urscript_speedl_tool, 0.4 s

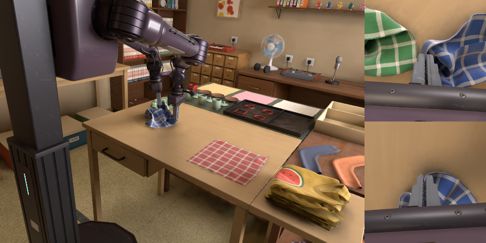R -1 510 1250, 0 100 0, -40 0 -92, 3. L -95 488 1389, 17 98 0, 2 0 -100, 2. Base. Camera 1332, 2 39 92, 100 -6 0

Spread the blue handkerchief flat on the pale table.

speedl(in_tool([0.004, 0.011, -0.080, 0.07, 0.01, 0.08]), a=5) # right
rq_move(255) # right
speedl(in_tool([-0.017, 0.021, -0.087, 0.06, -0.05, 0.19]), a=5) # left
rq_move(255) # left
set_base([0.000, 0.000, 0.000])
